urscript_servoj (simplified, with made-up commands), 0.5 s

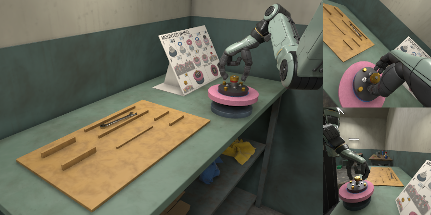R joints 41 32 81 36 -99 -62, 613 -293 148, 0 0 -100, 85 53 0, 51, tips 18 19 149, 31 89 150, 8 89 150, -13 48 80. Torso joints 734. Base. Camera -117 556 493, 75 -52 -41, -56 -83 0
servoj([0.7080, 0.5619, 1.4211, 0.6214, -1.7225, -1.0877])
rq_move(141)
set_thumb([0.018, 0.019, 0.149])
set_index([0.031, 0.089, 0.150])
set_middle([0.008, 0.089, 0.150])
set_ring([-0.013, 0.048, 0.080])
set_torso([0.734])
set_base([0.000, 0.000, 0.0000])

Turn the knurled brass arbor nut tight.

servoj([0.7130, 0.5647, 1.4163, 0.6225, -1.7271, -1.0906])
rq_move(148)
set_thumb([0.019, 0.022, 0.149])
set_middle([0.008, 0.090, 0.150])
set_base([0.000, 0.000, 0.0001])
